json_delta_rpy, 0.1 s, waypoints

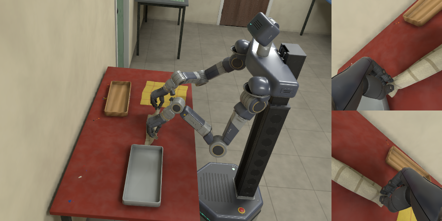R 546 -68 75, 0 0 -100, 100 0 0, 0, tips 16 33 124, 22 46 124, 5 46 125, -12 47 121, -28 49 110. L 548 167 75, 0 0 -100, -100 1 0, 0, tips 17 -35 125, 24 -49 125, 3 -46 124, -13 -47 122, -27 -49 110. Base. Camera 520 1377 1135, -2 -80 -60, -100 -4 8

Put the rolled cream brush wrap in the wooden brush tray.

{"right": {"position": {"x": 12.8, "y": -11.5, "z": 26.5}, "thumb": {"thumb_x": 1.5, "thumb_y": 24.7, "thumb_z": -10.0}, "index": {"index_x": -2.8, "index_y": -12.0, "index_z": -5.5}, "middle": {"middle_x": -0.3, "middle_y": -5.2, "middle_z": -2.7}, "ring": {"ring_x": 0.0, "ring_y": -0.1, "ring_z": 0.0}, "little": {"little_x": 0.2, "little_y": 0.9, "little_z": 0.0}}, "left": {"position": {"x": 4.1, "y": -11.7, "z": 25.8}, "rotation": {"roll": 0.1, "pitch": 0.1, "yaw": -0.6}, "thumb": {"thumb_x": 1.0, "thumb_y": -28.5, "thumb_z": -12.1}, "index": {"index_x": -5.0, "index_y": 15.6, "index_z": -6.9}, "middle": {"middle_x": 1.3, "middle_y": 5.3, "middle_z": -2.9}, "ring": {"ring_x": 0.0, "ring_y": -0.5, "ring_z": 0.0}, "little": {"little_x": 0.0, "little_y": 0.1, "little_z": 0.0}}, "base": {"forward": 0.1, "left": 0.1, "turn_left": 0.0}}
